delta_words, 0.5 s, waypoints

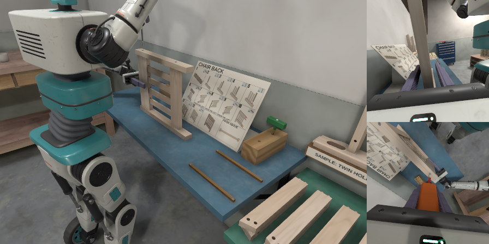R -187 103 1134, 5 97 23, -97 -1 25, 42. L -172 401 1106, 62 0 -79, -79 0 -62, 50. Base. Camera 563, 0 49 87, 100 -1 0

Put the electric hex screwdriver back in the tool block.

R right 91 up 50 near 81 tipnear 3 cw 22 tipleft 2 close 10 L left 63 up 1 away 80 tipaway 0 B500500500
